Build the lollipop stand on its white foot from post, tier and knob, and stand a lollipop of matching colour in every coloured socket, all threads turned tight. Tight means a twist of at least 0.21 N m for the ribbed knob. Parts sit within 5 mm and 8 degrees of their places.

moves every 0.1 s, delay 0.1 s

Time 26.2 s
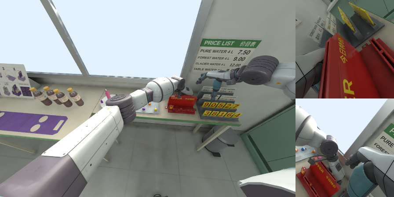C547 R592603365497600509470490595119t521486652i530630654m506630654e674532248 L582662401499597525401501490062t521499654i521388655m509445590e472589317

Lm500500496
Lt500481500i501519500m500500496
L500499500t501479500i502521500m500500496
L500493500t501476500i502524500m500500496
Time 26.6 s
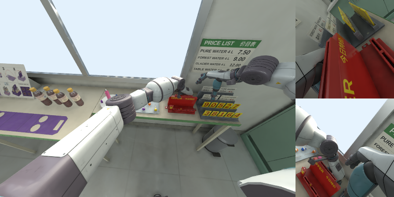C547 R592603365497600509470490595119t521486652i530630654m506630654e674532248 L582662401499597525401501490061t521498653i521388655m509446585e472589317

L500485501t501475500m500500496e494491505
L497478502500499500500m500499497e490487507
L491476502500498500500m500499498
L480478505499496500500
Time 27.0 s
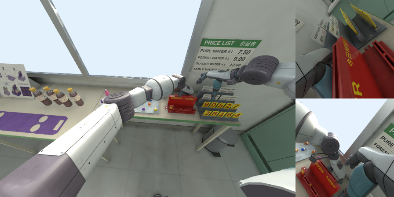C547 R592603365497600509470490595119t521486652i530630654m506630654e674532248 L581657402498597525401501490061t521498653i522388655m509445580e469586319

L468483507499494500500
L455485509499491501500
L447483509499490501500e449490506
L441481508499488501500e444488504
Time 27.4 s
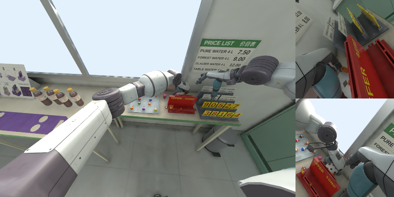C547 R592603365497600509470490595119t521486652i530630654m506630654e674532248 L569649404496597524402500481061t522498653i522388655m509445579e456583321

L438482505499488501500e442490500
L438482501500487501500e442491496
L439481499500487501500e444491493
L439481496500487501500e446491490
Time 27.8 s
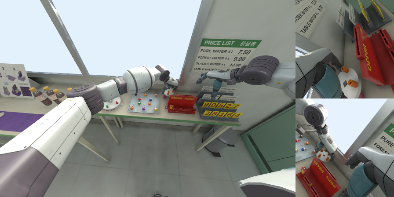C547 R592603365497600509470490595119t521486652i530630654m506630655e674532248 L544641406491597523407499464061t521498653i522388655m509445579e432579321

L439481494500487502500e447491488
L439481493500486502500e449490486
L439482493499486501500e452490484
L438482493499487501500e453490482
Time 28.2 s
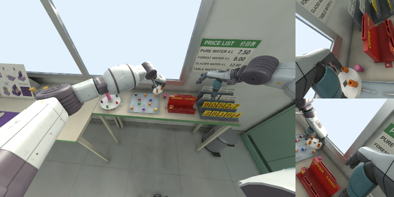C547 R592603365497600509470490595119t521486652i530630654m506630655e674532248 L518634403485597521415498447061t521498653i522388655m509445579e409575316

L438482492500487501500e455491480
L438484492500487501500e457491478
L438483492500487501500e459490477
L438483492499486501500e461489476
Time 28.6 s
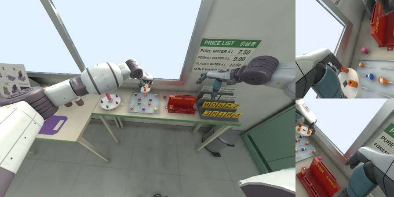C547 R592603365497600509470490595119t521486652i530630654m506630655e674532248 L492627400481596518427498432061t521498653i522388655m509445579e389572307

L438484491499486502500e463490476
L438482492500486502500e464488474
L438485491500486501500e465489473
L437487492500487500500e467490471
